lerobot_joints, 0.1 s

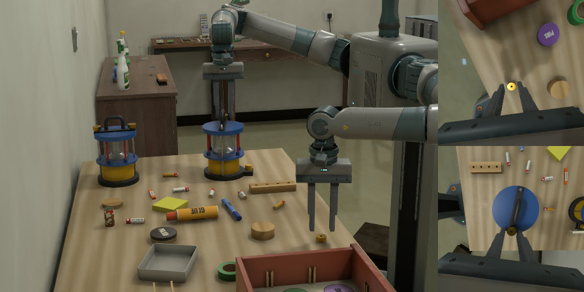R joints 112 38 -101 112 -73 86 0, 542 -167 186, 0 0 -100, 95 -30 0, 32. L joints 91 76 -95 116 88 -86 -71, 486 453 48, 0 0 -100, 93 -37 0, 36. Torso joints 617. Base. Camera 1109 1728 688, -26 -92 -30, -96 28 -3
{"right_j1.pos": 111.6, "right_j2.pos": 38.2, "right_j3.pos": -100.6, "right_j4.pos": 112.1, "right_j5.pos": -73.2, "right_j6.pos": 86.4, "right_j7.pos": -0.5, "right_grip.pos": 25, "left_j1.pos": 91.2, "left_j2.pos": 75.8, "left_j3.pos": -95.3, "left_j4.pos": 116.4, "left_j5.pos": 88.5, "left_j6.pos": -86.0, "left_j7.pos": -70.8, "left_grip.pos": 29, "t1.pos": 616.6, "forward.pos": 0.0, "left.pos": 0.0, "turn_left.pos": 0.0}

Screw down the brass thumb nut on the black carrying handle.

{"right_j1.pos": 108.6, "right_j2.pos": 38.3, "right_j3.pos": -96.8, "right_j4.pos": 111.3, "right_j5.pos": -74.8, "right_j6.pos": 89.2, "right_j7.pos": -37.0, "right_grip.pos": 25, "left_j1.pos": 91.2, "left_j2.pos": 75.8, "left_j3.pos": -95.2, "left_j4.pos": 116.4, "left_j5.pos": 88.5, "left_j6.pos": -86.1, "left_j7.pos": -70.8, "left_grip.pos": 29, "t1.pos": 616.2, "forward.pos": 0.0, "left.pos": 0.0, "turn_left.pos": 0.0}
